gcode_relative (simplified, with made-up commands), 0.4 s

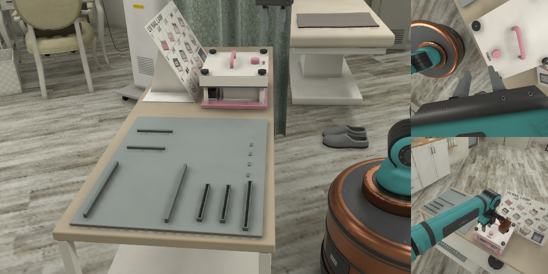R 517 96 244, 0 0 -100, 98 20 0, 39. Camera -35 1363 610, 48 -73 -48, -85 -53 -5

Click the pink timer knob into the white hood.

M2
